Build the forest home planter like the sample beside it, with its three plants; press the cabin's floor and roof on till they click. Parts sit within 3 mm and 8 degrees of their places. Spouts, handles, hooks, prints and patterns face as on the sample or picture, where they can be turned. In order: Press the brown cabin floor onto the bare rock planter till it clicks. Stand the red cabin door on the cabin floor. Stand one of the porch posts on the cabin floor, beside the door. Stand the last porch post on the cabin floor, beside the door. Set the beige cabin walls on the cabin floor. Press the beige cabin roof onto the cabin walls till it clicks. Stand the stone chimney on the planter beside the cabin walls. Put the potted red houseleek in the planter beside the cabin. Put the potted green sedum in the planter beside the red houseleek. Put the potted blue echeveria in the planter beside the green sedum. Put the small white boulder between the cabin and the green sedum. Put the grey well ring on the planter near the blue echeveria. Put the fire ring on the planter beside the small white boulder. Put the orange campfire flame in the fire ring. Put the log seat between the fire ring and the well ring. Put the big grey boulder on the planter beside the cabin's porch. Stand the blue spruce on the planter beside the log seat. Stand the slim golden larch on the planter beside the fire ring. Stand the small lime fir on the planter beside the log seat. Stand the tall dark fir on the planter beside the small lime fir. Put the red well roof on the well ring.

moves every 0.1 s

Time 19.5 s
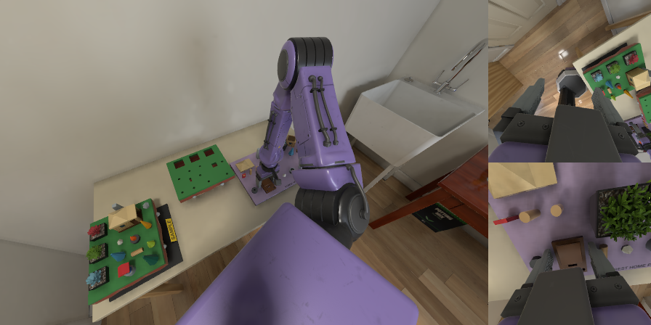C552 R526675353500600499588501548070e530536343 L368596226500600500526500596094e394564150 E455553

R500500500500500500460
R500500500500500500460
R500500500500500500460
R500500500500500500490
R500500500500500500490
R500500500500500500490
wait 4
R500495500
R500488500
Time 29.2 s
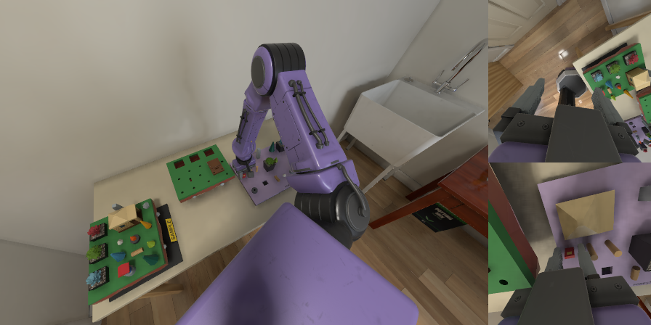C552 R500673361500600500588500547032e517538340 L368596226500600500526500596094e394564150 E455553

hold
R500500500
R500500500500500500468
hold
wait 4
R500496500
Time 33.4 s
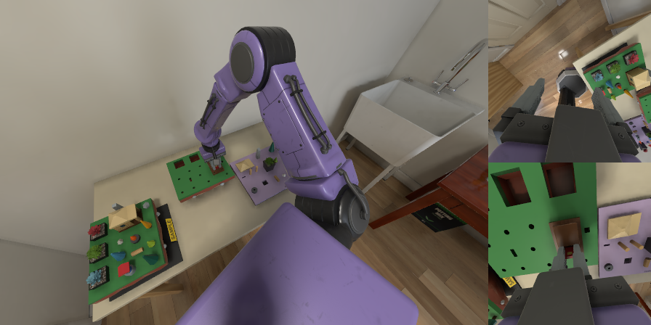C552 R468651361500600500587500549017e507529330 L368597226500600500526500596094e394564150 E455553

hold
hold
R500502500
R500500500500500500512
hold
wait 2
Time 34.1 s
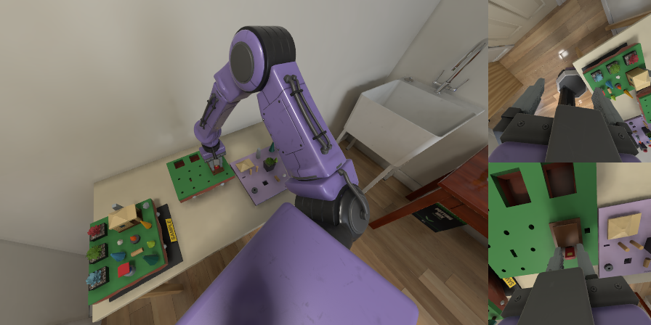C552 R468651361500600500587500549029e507529329 L368596226500600500526500596094e394564150 E455553

hold
hold
hold
R500493500
R500486500
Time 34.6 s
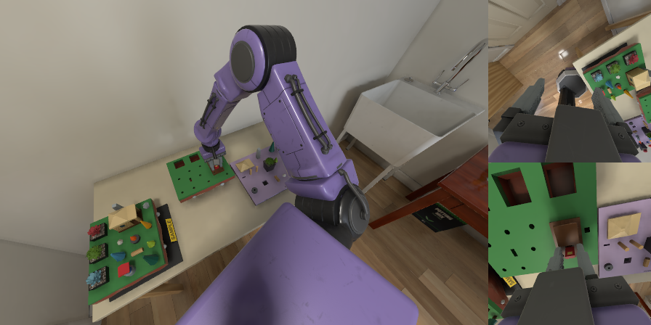C552 R468650361500600500587500549029e507529329 L368596226500600500526500596094e394564150 E455553

R501478500
R505475500500501500500
R517482502500505500500
R530492505500511500500e520489500
R543506506499517500500
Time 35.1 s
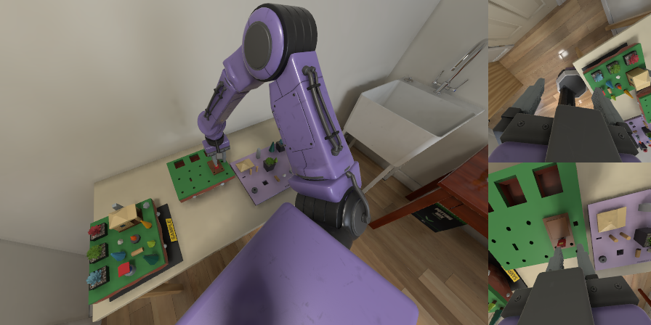C552 R475643362500600500591500542029e513523327 L368597226500600500526500596094e395564150 E455553

R550515508500521500500
R554522508500522500500
R554525508500523500500
R552528507500522499500
R548530506500521499497
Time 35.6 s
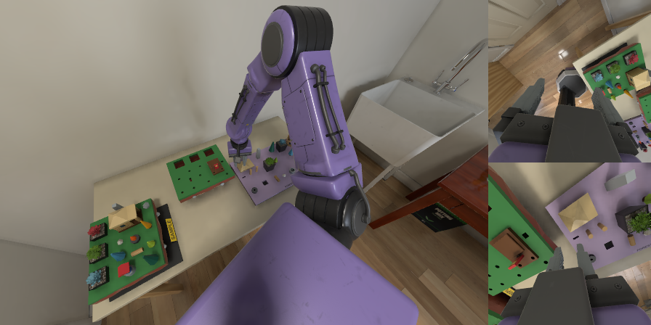C552 R497653365500600500600500510029e520524331 L368596226500600500526500596094e394564150 E455553

R540528505500515499500
R530524504500509500500
R519518503500504500500
R511513502
R505507501
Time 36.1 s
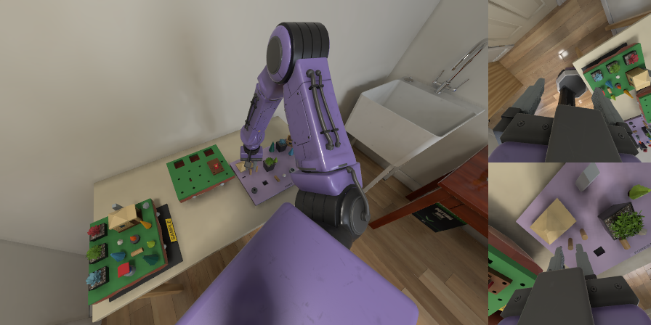C552 R508662366500600500600500498026e523530337 L368596226500600500526500596094e394564150 E455553

hold
hold
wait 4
R500503499
R500508499
R500514498
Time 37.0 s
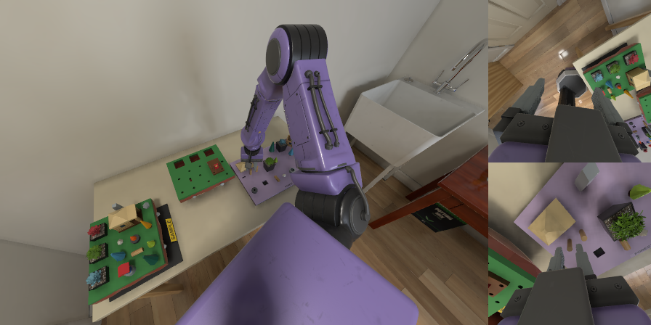C552 R508663366500600500600500498026e523531338 L368596226500600500526500596094e394564150 E455553

R500518499
R500517499
R500514500
hold
R500503500
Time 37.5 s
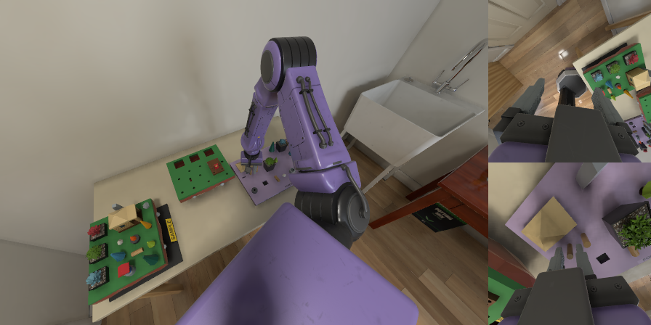C552 R508670366500600500600500498026e521536341 L368596226500600500526500596094e394564150 E455553

hold
R500500499500500500474
hold
R500500500
hold
hold
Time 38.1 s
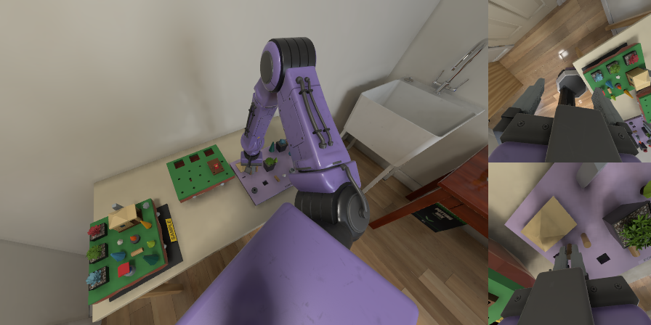C552 R508670366500600500600500498010e521536341 L368596226500600500526500596094e394564150 E455553

hold
R500495500
R500488500
R497474499
R493463497
R481454494500503500500
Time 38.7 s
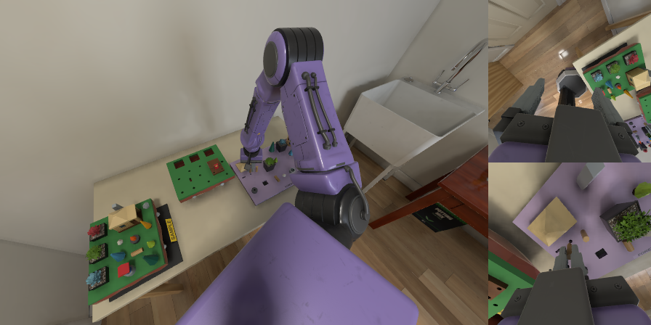C552 R507663365500600500600500498010e522530337 L368596226500600500526500596094e394564149 E455553

R468452491500506500500
R457453488500509500500
R450457487500510500500
R446462485500512500500
R444467485500512500500e477489471
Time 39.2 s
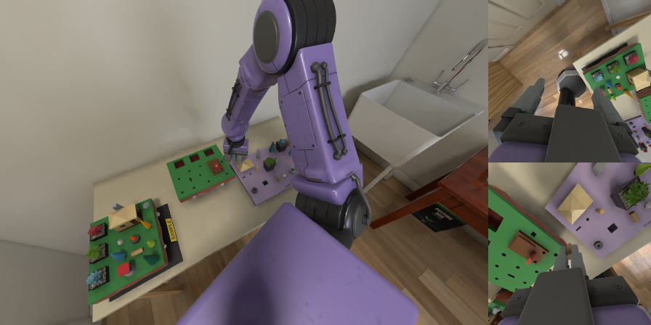C552 R490643361500600501599500486010e515518322 L368597226500600500526500596094e394564150 E455553

R443475485499512500500
R445485485499511500500
R455500488499508501500
R467511491500505501500
R482516495
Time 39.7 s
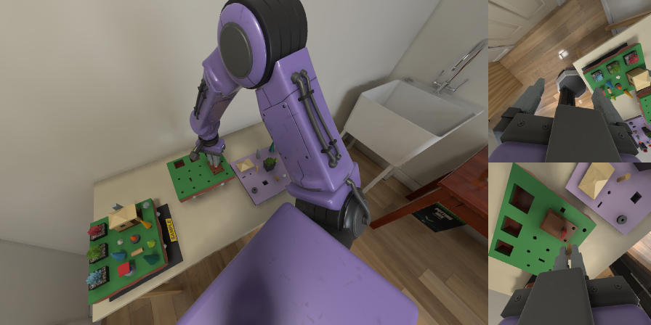C552 R468638355500600500596500471010e504519315 L368597226500600500526500596094e395564150 E455553

R492513498
R498508500
hold
hold
hold
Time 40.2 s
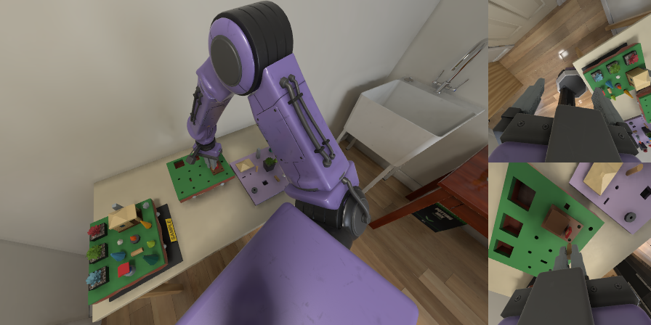C552 R466641354500600500596500471010e502521316 L368596226500600500526500596094e394564150 E455553

hold
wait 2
R501506500
R501513500
R501518501500497500500
R500518501500494500500
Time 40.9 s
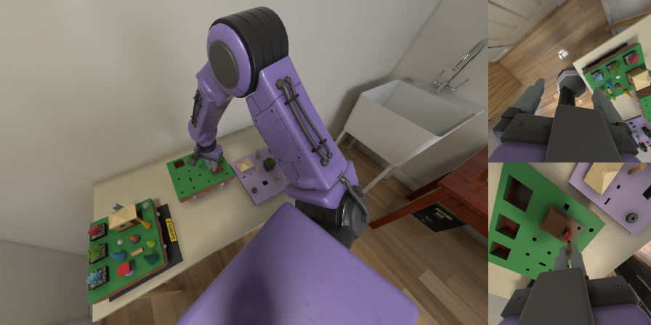C552 R466645355500600500596500471010e500523317 L368596226500600500526500596094e394564150 E455553

R500514500500487500500
R500511500500483500500
R501509500500481500500
R501511500500483500500
hold
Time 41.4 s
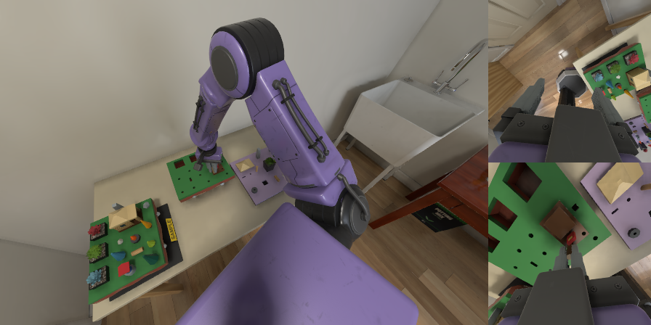C552 R466649355500600500600500494010e501526321 L368597226500600500526500596094e394564150 E455553

R501505501500495500500
hold
hold
hold
R501502500
R501500500500500499512
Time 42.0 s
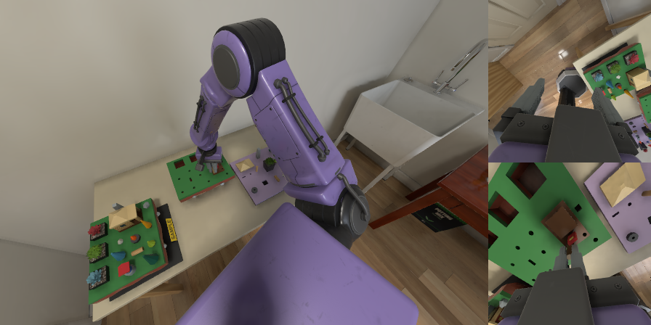C552 R466649355499600500600501498010e501526322 L368597226500600500526500596094e394564150 E455553

hold
hold
hold
hold
hold
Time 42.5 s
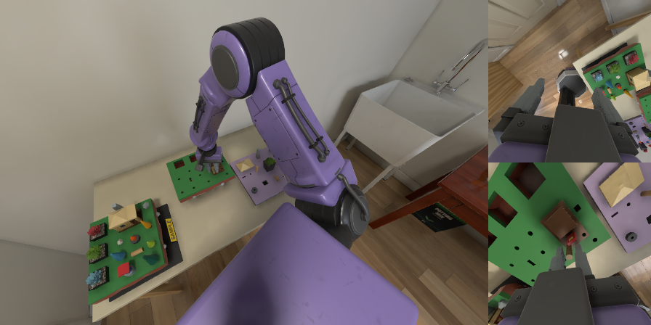C552 R466649354500600500600500498022e501526321 L368596226500600500526500596094e394564150 E455553

hold
R500493500
R501485500
R505477501500497501500
R512476503500493500500
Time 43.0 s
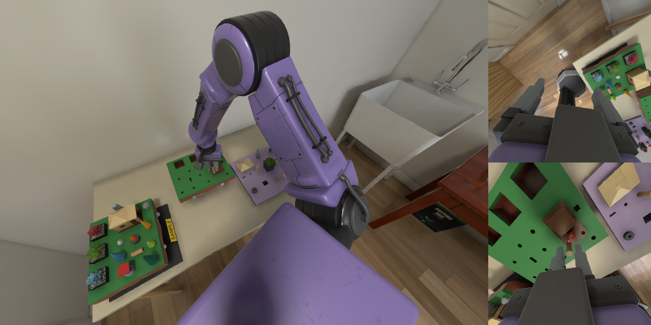C552 R466645354500600500600500499022e503523319 L368596226500600500526500596094e395564150 E455553

R522484507500487500500
R532496511499481500500
R538508513499478500500
R540514513499476500500
R540517513500476500500
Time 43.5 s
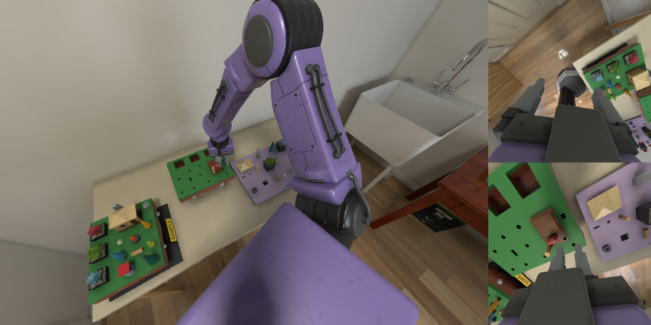C552 R479643359500600500597501525022e514520324 L368596226500600500526500596094e394564150 E455553

R540519512500476499500
R540520512501477499500
R540521512501477499503
R540522513500477500500
R540522513500476500500
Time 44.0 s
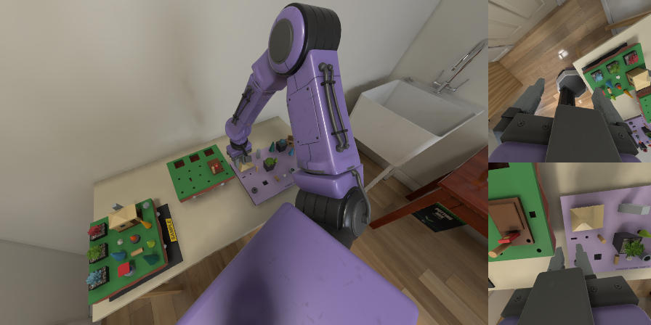C552 R497652364500600500582500558025e525524333 L368596226500600500526500596094e394564150 E455553

R540521513500476500500
R538520512500477500500e531516517
R535517511500480500500e530515514
R530514510501483500500e526513511
R522509507501487500500
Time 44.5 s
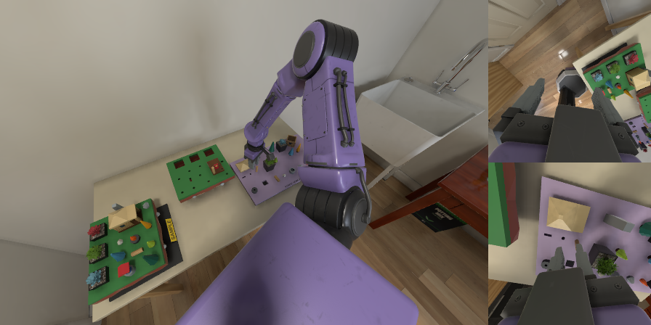C552 R513661369500600500558501581025e538531340 L368596226500600500526500596094e394564150 E455553

R514506505501491500500
R507502502
R503501501500498499500
hold
hold
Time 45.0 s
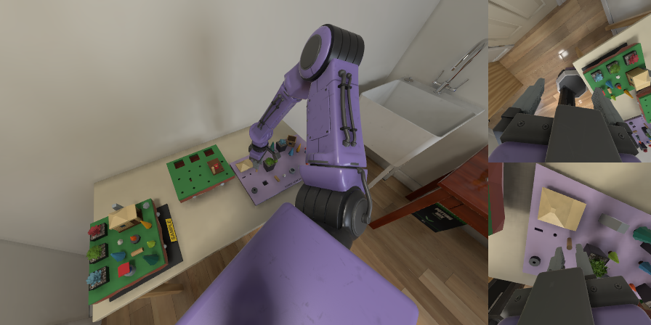C552 R517662370500600500551500586025e542533341 L368597226500600500526500596094e394564150 E455553

hold
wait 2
R499503500
R499508500
R499515500500501500500
R500519500
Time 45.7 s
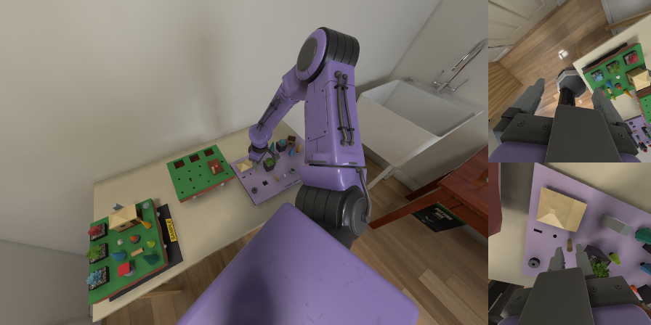C552 R516665370500600500551500586025e540534342 L368597226500600500526500596094e394564150 E455553

R500518500
R500514500
hold
R500503500
hold
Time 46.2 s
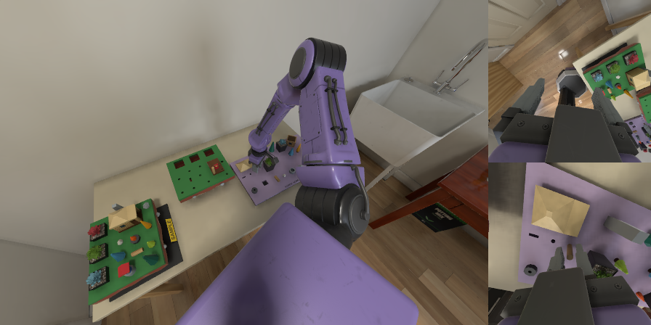C552 R516670370500600500552500585025e538538345 L368597226500600500526500596094e394564150 E455553

R500500500500500501475
hold
hold
hold
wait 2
R500496500
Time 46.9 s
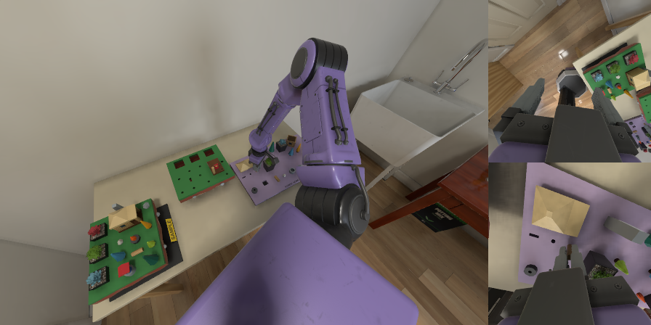C552 R516670370500600500552500585010e539538345 L368597226500600500526500596094e394564150 E455553

R499490500
R496481499
R491473497500499499500
R479467494500496499500
R467464491500493500500
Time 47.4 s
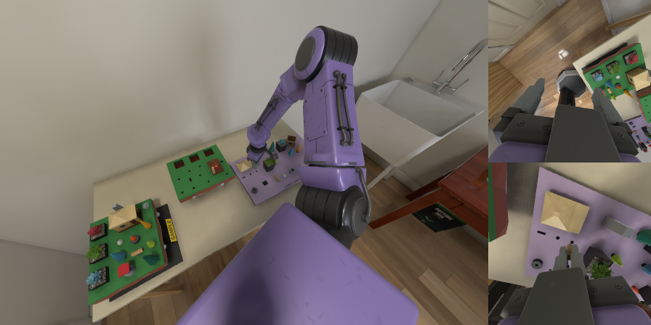C552 R513662369500600500551500586010e539532341 L368597226500600500526500596094e394564150 E455553

R456464488500491500500
R451466487500490500500
R449468486500489500500
R448471486499488500500e486491490
R450476486499489500500e486495493
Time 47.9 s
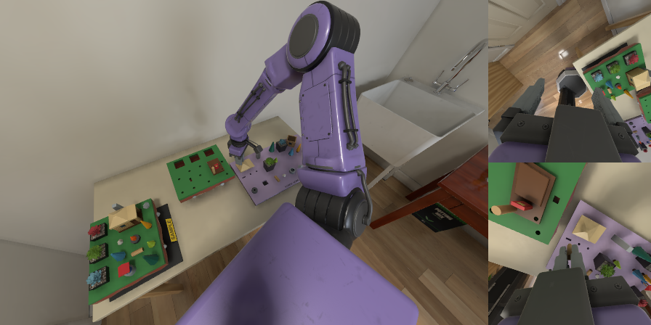C552 R493647364500600501537499593010e532524334 L368597226500600500526500596094e394564150 E455553

R453481488499490500500
R461487490500492501500
R469492492500494501500
R479497494
R486500496
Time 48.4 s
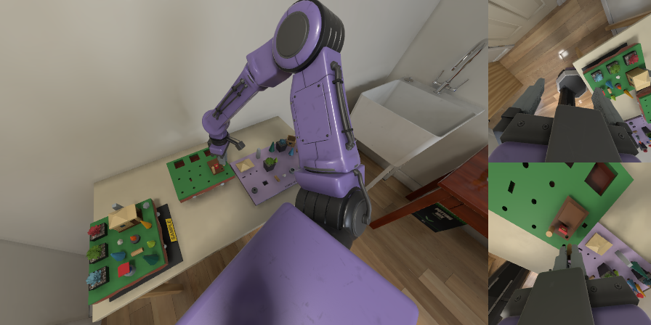C552 R476641360500600500526500597010e526524333 L368596226500600500526500596094e395564150 E455553

hold
hold
hold
hold
hold
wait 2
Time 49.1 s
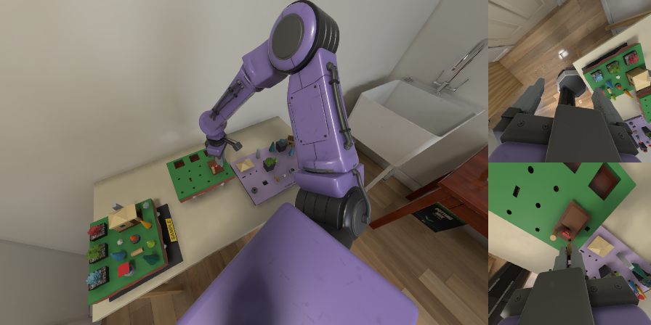C552 R475641359500600500526500597010e524524333 L368596226500600500526500596094e394564150 E455553

R500506500
R500512500500501500500
R500517501500503500500
R500517501500507500500
R500515501500513500500
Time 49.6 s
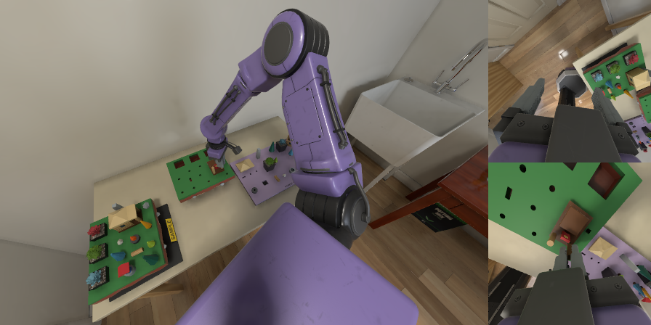C552 R474647360500600500531500595010e521526334 L368596226500600500526500596094e394564150 E455553

R500511500500518500500
R500508500500519500500
R500507500500516500500
R500506500500510500500
hold
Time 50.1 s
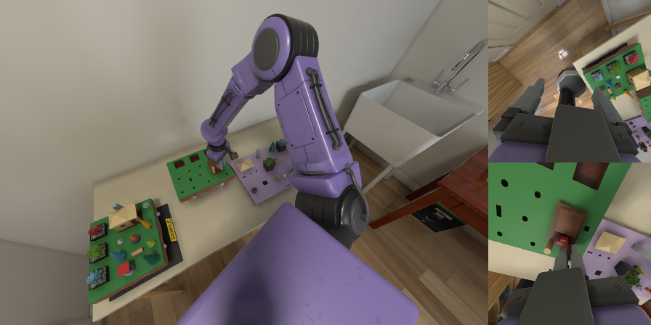C552 R474649360500600500551500586010e517527333 L368597226500600500526500596094e394564150 E455553

hold
hold
R500502500
R500500500500500500512
hold
hold
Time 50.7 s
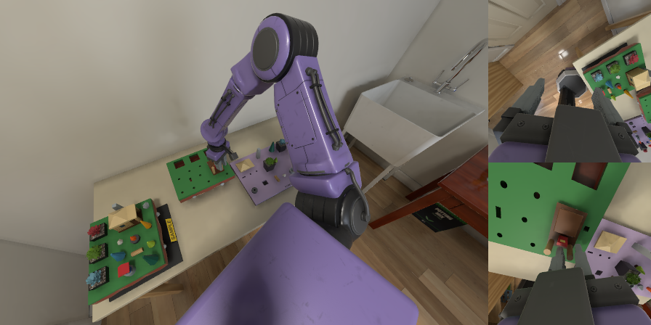C552 R474649359500600500552500585022e517527332 L368596226500600500526500596094e394564150 E455553

R500499500
hold
hold
hold
R500493500
R501486500
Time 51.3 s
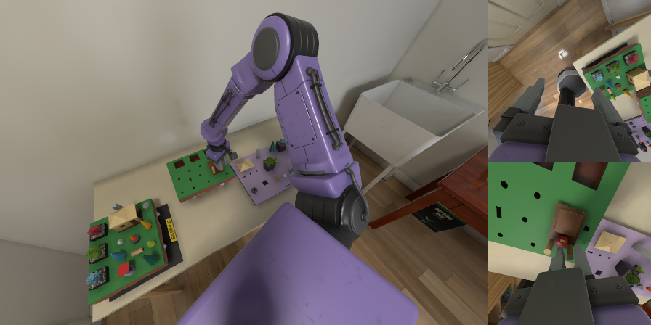C552 R474649359500600500552500585022e517527332 L368596226500600500526500596094e394564150 E455553

R504478502500503500500
R508476505500507500500
R515479509500514500500
R521485514500519500500
R525490516500522500500
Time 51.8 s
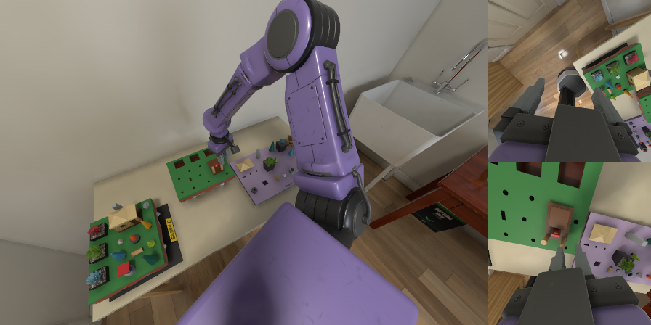C552 R479640362500600500563500578022e522521329 L368596226500600500526500596094e394564150 E455553

R526493517500523500500
R526495517500523500500
R526497516500523500500e512498501
R526498517500523500500
R526498517500523500500
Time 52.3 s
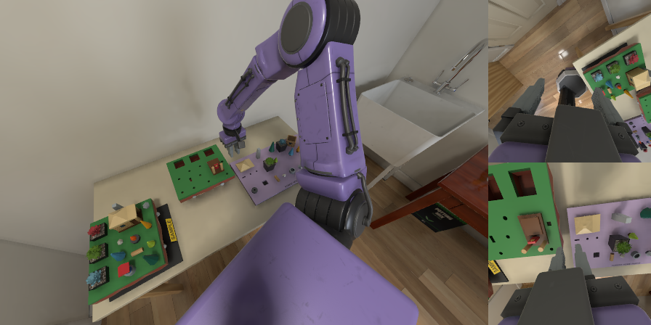C552 R490638369499600500586500551022e528519329 L368596226500600500526500596094e394564150 E455553

R526499517500523499500
R526499516500523499500
R525499516500523500500
R525499517500523500505
R526500517500523500500
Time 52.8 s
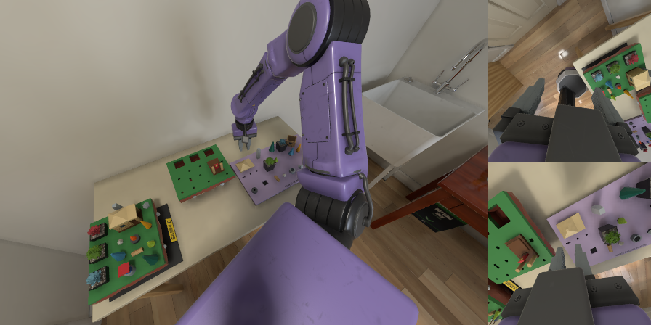C552 R501637377500600500598500519022e531519329 L368596226500600500526500596094e394564150 E455553

R526501517500523500510
R526502516500523500500
R526502516500523500504
R526502516500523500500
R526502517500523500504
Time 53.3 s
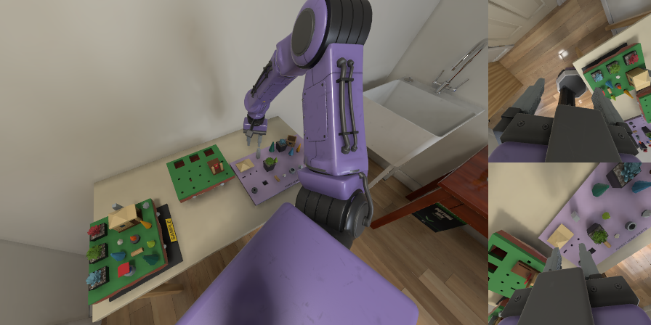C552 R512638384500600500599500484036e533521331 L368596226500600500526500596094e394564150 E455553

R526502517500523499500
R526503517500523499504
R525503516500523500500
R525503517500523500504
R526504516500523500500
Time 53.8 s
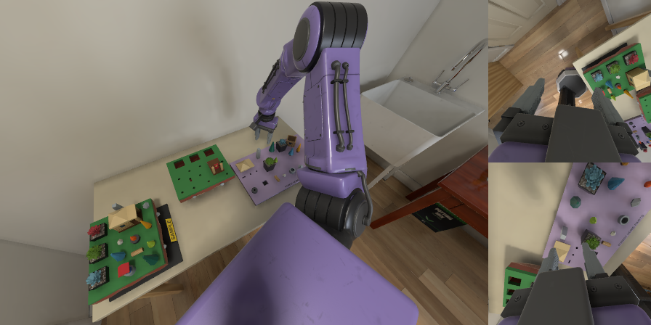C552 R524639391500600500587500450048e534523334 L368596226500600500526500596094e394564150 E455553

R526504517500523500504
R526505516501523500500
R526505516500523500504
R526505517500523499500
R526505517500523500504
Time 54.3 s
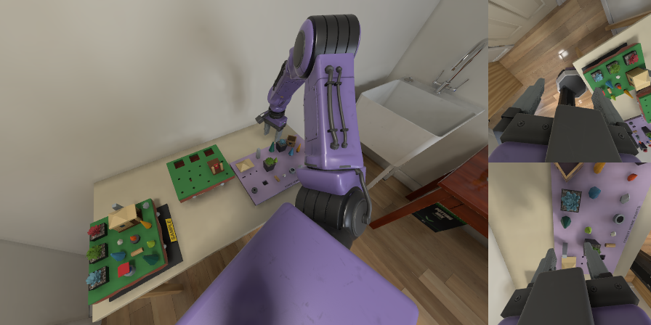C552 R535641398500600500564500423056e536528338 L368596226500600500526500596094e394564150 E455553

R525506517501523500500
R526507517501523500505
R526507516500523500500
R526508516500523500500
R526508516500523500500
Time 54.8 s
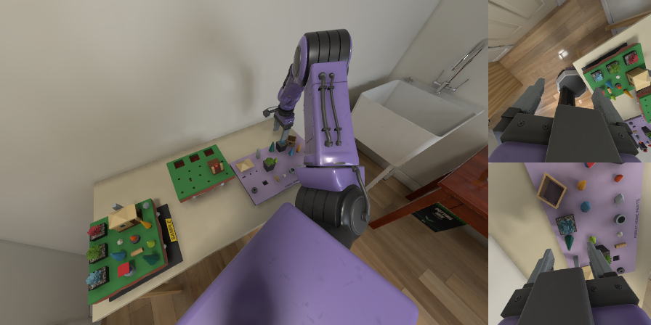C552 R546644405499600500534500406065e538534342 L368596226500600500526500596094e394564150 E455553

R525509517500523499500
R526510517500523499500
R526511517501523500500
R526513516501523500500
R526515517501523500500
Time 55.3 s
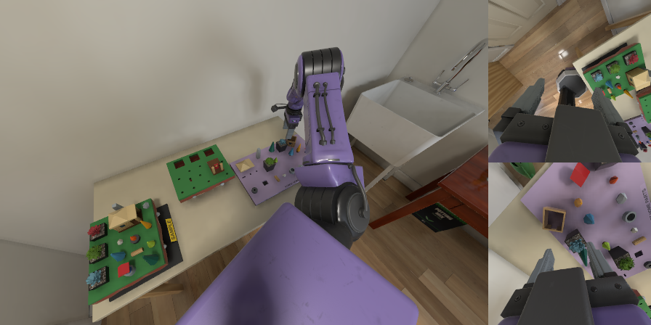C552 R558649413500600500499500400065e541544347 L368596226500600500526500596094e394564150 E455553

R525518516500523500500
R525521516500522500500
R521525514500518500500
R516525511501514500500
R509521506501508500500
